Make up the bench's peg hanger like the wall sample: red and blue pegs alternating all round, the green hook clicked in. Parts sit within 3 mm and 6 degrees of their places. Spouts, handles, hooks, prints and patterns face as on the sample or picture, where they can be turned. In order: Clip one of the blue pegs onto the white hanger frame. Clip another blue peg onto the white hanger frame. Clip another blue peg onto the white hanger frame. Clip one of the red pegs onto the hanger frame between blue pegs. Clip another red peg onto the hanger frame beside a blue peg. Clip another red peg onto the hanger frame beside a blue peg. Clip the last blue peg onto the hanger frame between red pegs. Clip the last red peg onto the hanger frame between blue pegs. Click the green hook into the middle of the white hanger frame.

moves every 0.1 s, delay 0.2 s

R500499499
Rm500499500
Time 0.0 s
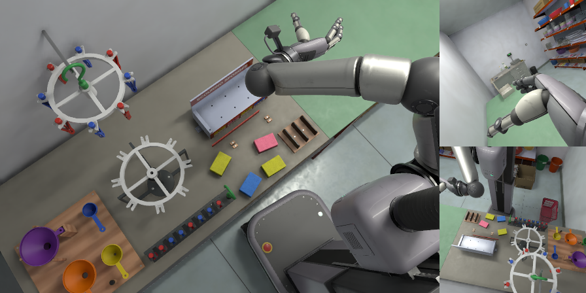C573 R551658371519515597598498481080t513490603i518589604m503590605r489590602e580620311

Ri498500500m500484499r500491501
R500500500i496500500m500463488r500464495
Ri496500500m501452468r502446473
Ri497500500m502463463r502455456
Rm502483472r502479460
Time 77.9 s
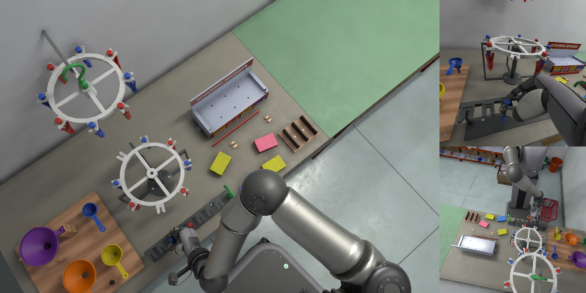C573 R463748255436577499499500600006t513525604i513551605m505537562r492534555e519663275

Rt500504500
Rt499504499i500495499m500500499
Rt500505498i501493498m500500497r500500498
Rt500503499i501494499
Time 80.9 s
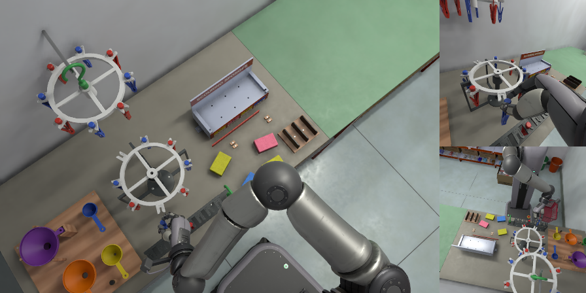C573 R459724266440577523536500593003t514529604i513552605m505537558r492535550e523654277

R500499500500500501500
hold
hold
R500506499500497500500
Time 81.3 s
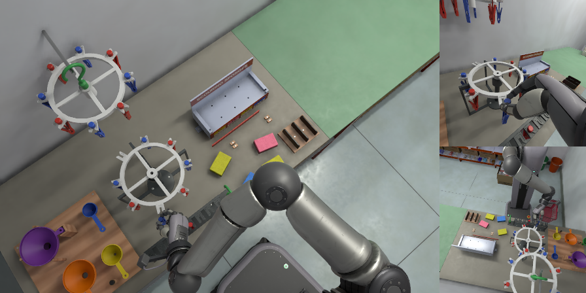C573 R459724267440576524537500593003t514528605i513551605m505537558r492535550e523654277

R500512499501493499500
R500516501501491499500
R500514504501491500500
R499511508501493500500
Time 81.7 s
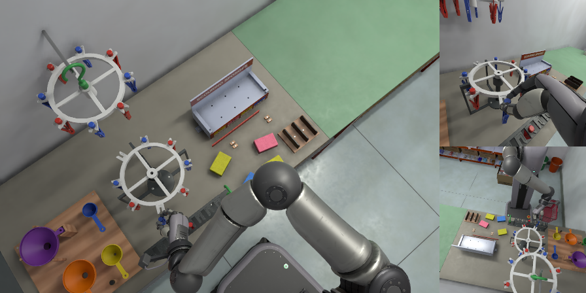C573 R459726267439576522533499595003t514528605i513551605m505537558r492535550e523655277

R498507512
R496504514
R495502515500500500500
R496501514
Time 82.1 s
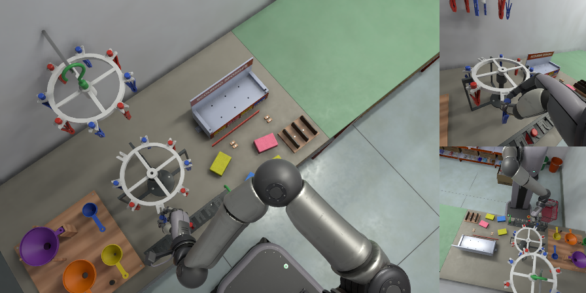C573 R458730270438576518526498597003t514528605i513551605m505537558r492535550e525656279

R497500512
R498500508
R499501505
R499502502
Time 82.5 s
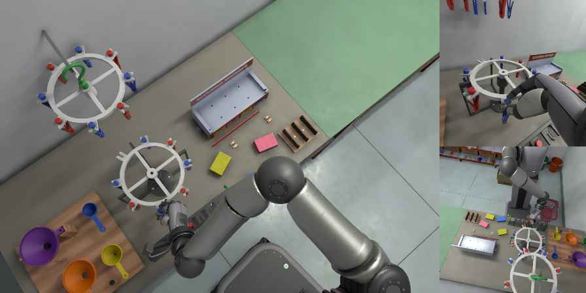C573 R457731275438576518526498597003t514528605i513551605m505537558r492535550e526656280

R500504500
hold
hold
hold
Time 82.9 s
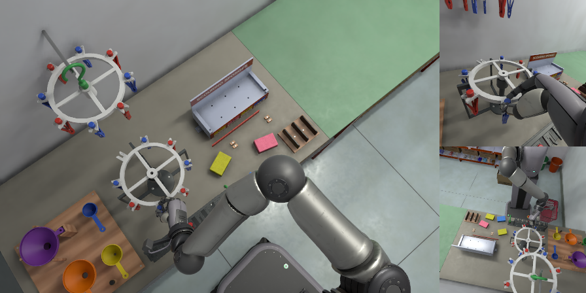C573 R457731276438576518526498597003t514528605i513551605m505537558r492535550e526657281

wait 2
Rt500503499i500497499
Rt500501500i500499500
Rt500499500i500501500
Rt500498500i500502500
